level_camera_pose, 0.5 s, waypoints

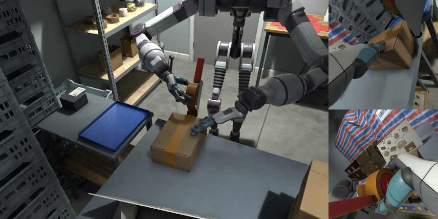R 105 714 1038, 88 26 -40, -41 -4 -91, 98, tips 19 0 153, 30 119 154, 5 119 154. L 207 852 862, -20 97 -16, 95 23 20, 35, tips 73 -128 92, 37 -178 119, 6 -189 125. Base. Camera 913, -3 62 79, 100 5 0
R526679509588526460459496409098t500500500i500500500m500500500 L552713466480597484595523520035t500500500i500500500m500500500 B500500500

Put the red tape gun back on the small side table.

R517675513585539466467490406084t506542498i499470501m501487500 L552710466483597484596520519030t499500500i500506506m502505506
